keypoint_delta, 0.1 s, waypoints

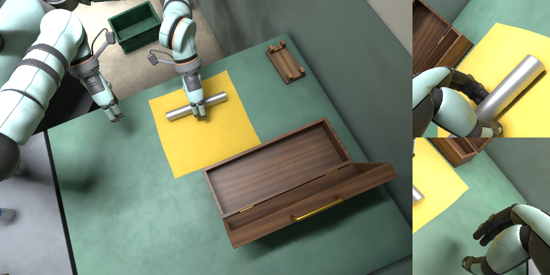R -284 617 300, 1 100 -2, 37 -2 -93, 26, tips 12 20 104, 18 58 105, 3 59 105. L -92 686 329, 0 100 0, -33 0 94, 35, tips 13 -15 104, 20 -63 105, 6 -64 106. Base. Camera 700, -9 94 33, 100 10 0

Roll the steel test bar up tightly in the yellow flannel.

R500500500499499504502499496t500500500i500500500m500500500 L500489500499500504503500496t500500500i500500500m500500500
